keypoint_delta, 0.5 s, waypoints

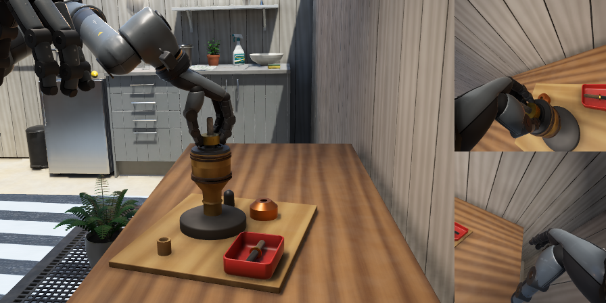R -200 47 500, 0 100 0, 89 0 -46, 96, tips 17 -13 122, 29 106 123, 6 107 125, -18 107 121. L -38 205 899, -1 100 0, -89 -1 -45, 28, tips 17 -25 123, 26 -69 124, 6 -70 124, -14 -67 121. Base. Camera 398, -1 25 97, 100 2 0

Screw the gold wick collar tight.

R500500501500500500500499500t500500500 L500499502516500538487500463t502478494i499513496m500507498r500503500 B500500501
